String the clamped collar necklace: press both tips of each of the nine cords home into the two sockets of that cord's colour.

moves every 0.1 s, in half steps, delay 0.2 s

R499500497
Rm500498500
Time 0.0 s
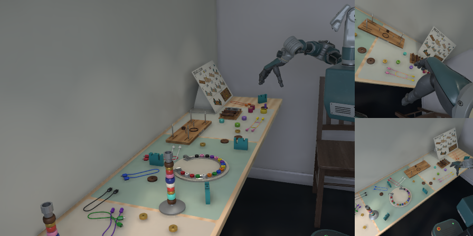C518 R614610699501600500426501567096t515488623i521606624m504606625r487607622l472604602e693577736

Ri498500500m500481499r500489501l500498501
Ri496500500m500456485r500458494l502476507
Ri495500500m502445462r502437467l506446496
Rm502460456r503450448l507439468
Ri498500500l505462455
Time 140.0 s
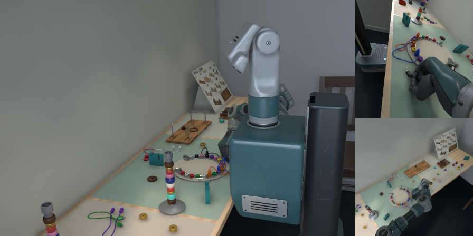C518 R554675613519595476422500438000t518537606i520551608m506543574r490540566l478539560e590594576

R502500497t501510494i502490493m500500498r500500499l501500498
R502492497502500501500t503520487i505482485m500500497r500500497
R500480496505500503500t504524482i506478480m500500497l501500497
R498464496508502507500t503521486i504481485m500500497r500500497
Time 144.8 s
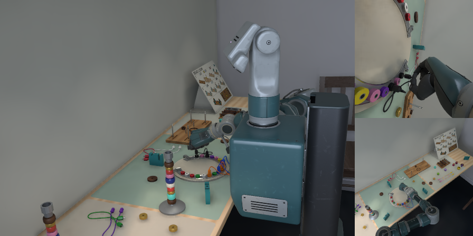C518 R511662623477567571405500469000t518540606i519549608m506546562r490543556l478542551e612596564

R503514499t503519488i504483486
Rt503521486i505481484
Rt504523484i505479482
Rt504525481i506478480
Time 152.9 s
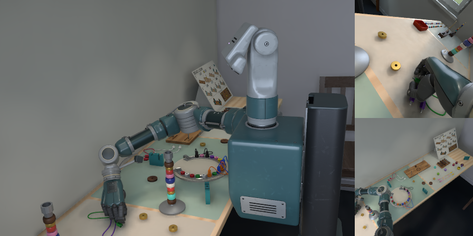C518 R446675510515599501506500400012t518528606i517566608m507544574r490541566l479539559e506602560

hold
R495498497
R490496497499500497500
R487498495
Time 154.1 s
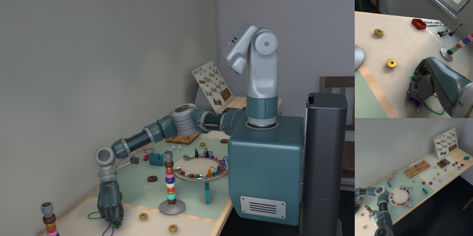C518 R443675510516599501506500400012t518528606i517566607m507544574r490541566l479539559e503603558

R501502498t500505500i501495500
Re499496497
Ri501495500
Ri500495500
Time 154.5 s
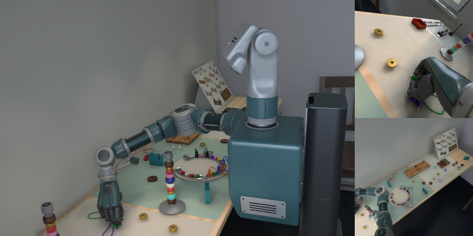C518 R443675510516599501506500400007t518531606i518563608m507544574r490541566l479539559e503603558

Rt500501500i500495500
Rt500502500i499500500
Rt501507496i502492496m500500498r500500498l500500499
Rt502517490i504484489m500500497r500500497l500500498
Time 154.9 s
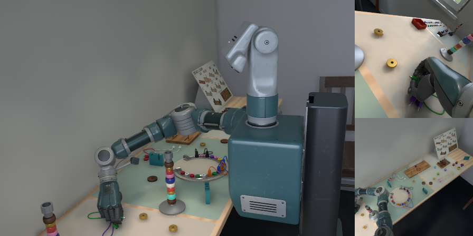C518 R443675510516599501506500400003t518533606i518558608m507544574r490541566l479539559e503602558

Rt503523485i505478484m500500497l501500497
R502498497m500500497r500500497
R501490498t503523486i505478485m500500497r500500497l501501497
R502478497m500500497r500500497
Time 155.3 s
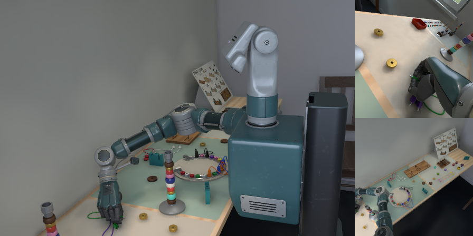C518 R443675510516599501506500400000t518535605i519557606m507544571r490541564l479539557e503602558

R500460496501500503500m500500497r500500497l500500498
R501444494499500506500t503523484i505478482m500500497r500500497l500500498
R501428494500500509500e513464517
R502418492499500513500m500500497r500501497l500501498e517452519
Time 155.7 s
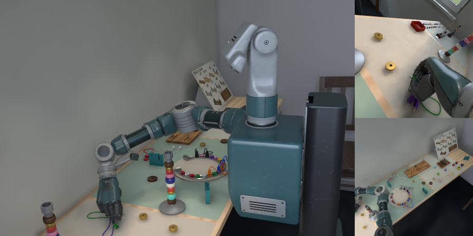C518 R443669510515599501506500400000t518536606i519557608m507544567r490540560l479539554e503600559

R500410491499502518500
R499406490499500522500
R501410489500500525500m500501498r499501499l500501499
R501408489499500527500e534464521
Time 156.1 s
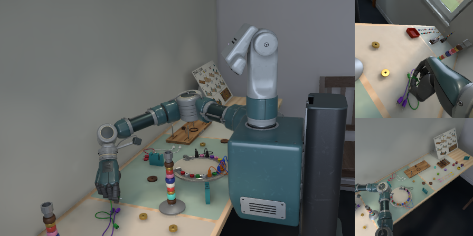C518 R442650508502600500506500400000t518536606i519557608m507544564r490541557l479540552e509590564

R501408489499500530500e535462520
R501408489499500530500e534464517
R501410489498500529500e535468515
R501408489498500529500
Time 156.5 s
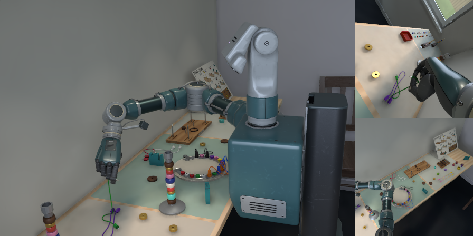C518 R441634507484599499506500400000t518536606i519557608m507545563r490542556l478541551e515583568

R501410489499500530500
R500408488499500530500
R501410489499500527500e526474508
R501412489499500527500
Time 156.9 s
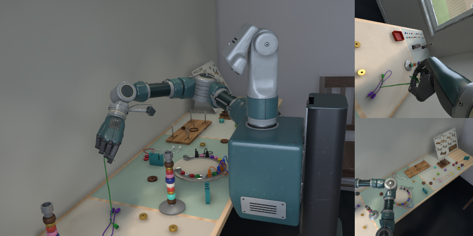C518 R440615505464593498505500400000t518536606i519557608m507545563r490542556l478541551e521577570

R501420489500500525500
R500432491499500522500
R501448494500500516500
R501462494500500512500
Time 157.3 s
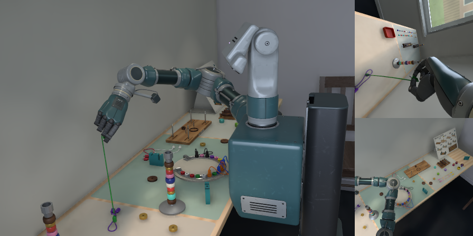C518 R439597503447585497505500400000t518536606i519557608m507545563r490542556l478541551e526572572

R501478494501500507500
R500490496
R501498498499500502500e504496500
hold
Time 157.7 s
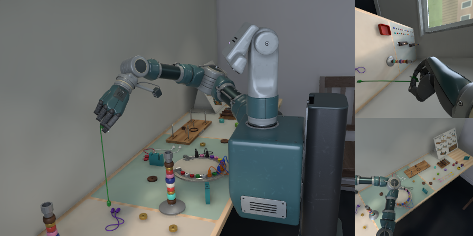C518 R439590503441581497505500400000t518536606i519557608m507545563r490542556l478541551e528571572

hold
hold
hold
hold
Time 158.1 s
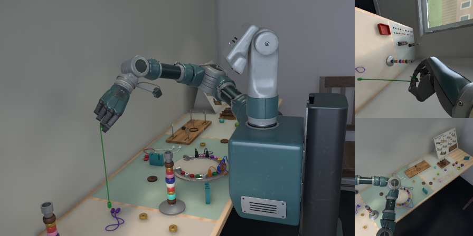C518 R439590503441580497505500400000t518536606i519557608m507545563r490542556l478541551e528570572

hold
hold
hold
hold
